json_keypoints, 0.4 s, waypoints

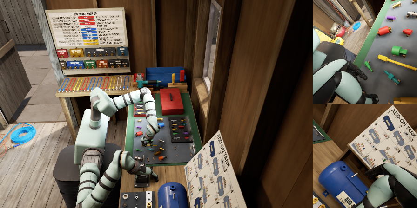R 387 -399 359, 0 0 -100, 100 0 0, 81, tips 13 -10 103, 18 89 104, 3 90 105. L 399 63 103, 24 -8 -97, 88 -40 25, 24, tips 13 -14 104, 13 -64 105, 5 -37 62. Base. Camera 420 -1111 1359, 3 80 -60, 100 -6 -2
{"right": {"points": [387.3, -399.7, 479.2, 337.0, -399.3, 359.3, 437.6, -399.4, 359.2], "thumb": [12.7, -10.4, 103.3], "index": [17.8, 89.0, 104.3], "middle": [3.4, 89.7, 105.3]}, "left": {"points": [370.8, 72.9, 219.1, 418.4, 54.1, 108.4, 380.0, 71.5, 97.5], "thumb": [12.7, -14.2, 104.2], "index": [12.8, -64.1, 105.2], "middle": [5.3, -36.5, 62.3]}, "base": [0.0, 0.0, 0.000]}

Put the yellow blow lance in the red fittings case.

{"right": {"points": [387.2, -399.5, 479.3, 336.8, -399.2, 359.4, 437.4, -399.3, 359.3], "thumb": [12.6, -10.3, 103.3]}, "left": {"points": [373.9, 85.7, 221.5, 414.1, 97.7, 107.0, 371.6, 89.4, 99.6], "thumb": [12.8, -13.7, 104.2], "index": [12.8, -64.9, 105.2], "middle": [5.7, -36.6, 61.9]}, "base": [0.1, -0.1, 0.000]}
